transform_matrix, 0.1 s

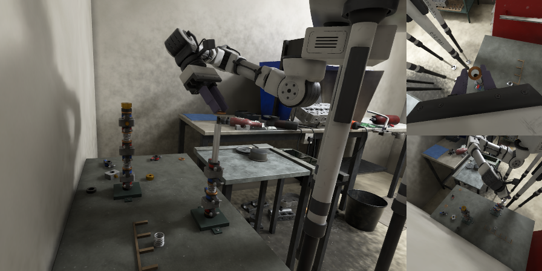R 395 278 1097, -70 12 -71, 17 99 0, 30. Base. Camera 159 811 1167, 45 -86 -25, -88 -48 8
matrix: -0.698 0.169 -0.696 0.395 0.122 0.986 0.117 0.278 0.706 -0.003 -0.709 1.097; gripper: 0.030
base: 0.000 0.000 0.000

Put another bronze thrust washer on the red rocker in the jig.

matrix: -0.699 0.168 -0.695 0.398 0.122 0.986 0.115 0.277 0.705 -0.005 -0.709 1.088; gripper: 0.000
